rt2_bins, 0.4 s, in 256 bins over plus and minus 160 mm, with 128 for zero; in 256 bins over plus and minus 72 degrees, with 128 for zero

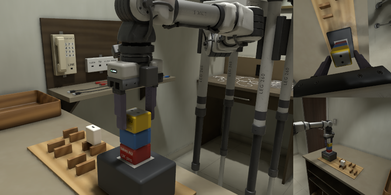R 858 216 188, 0 -1 -100, -100 -7 0, 70. Camera 1162 596 368, -63 -73 -27, -75 66 1

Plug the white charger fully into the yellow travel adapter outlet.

0 128 128 133 128 128 128 93
